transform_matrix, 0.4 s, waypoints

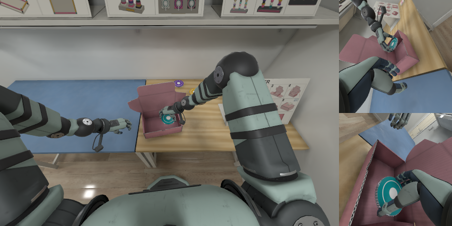R 496 -34 80, 2 3 -100, 40 92 3, 79, tips 12 -9 104, 18 81 105, 4 83 105, -10 81 102. L 413 200 132, 17 2 -99, -44 90 -6, 30, tips 13 -18 104, 18 -60 105, 4 -60 106, -11 -61 102. Base. Head -6 55. Camera 126 -6 674, 57 -6 -82, -10 -99 0
right matrix: -0.916 0.401 0.016 0.496 0.401 0.916 0.027 -0.034 -0.004 0.031 -1.000 0.080; gripper: 0.079; thumb: 0.012 -0.009 0.104; index: 0.018 0.081 0.105; middle: 0.004 0.083 0.105; ring: -0.010 0.081 0.102
left matrix: -0.881 -0.442 0.168 0.413 -0.445 0.895 0.021 0.200 -0.160 -0.056 -0.986 0.132; gripper: 0.030; thumb: 0.013 -0.018 0.104; index: 0.018 -0.060 0.105; middle: 0.004 -0.060 0.106; ring: -0.011 -0.061 0.102
base: 0.000 0.000 0.000
head: -0.103 0.961

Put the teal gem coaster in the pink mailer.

right matrix: -0.916 0.401 0.016 0.498 0.401 0.915 0.028 -0.034 -0.004 0.032 -0.999 0.020; gripper: 0.064; thumb: 0.013 0.035 0.104; index: 0.017 0.055 0.104; middle: 0.004 0.067 0.104; ring: -0.009 0.075 0.102
left matrix: -0.881 -0.441 0.168 0.414 -0.444 0.896 0.022 0.200 -0.160 -0.055 -0.986 0.131; index: 0.018 -0.060 0.106; middle: 0.004 -0.060 0.105
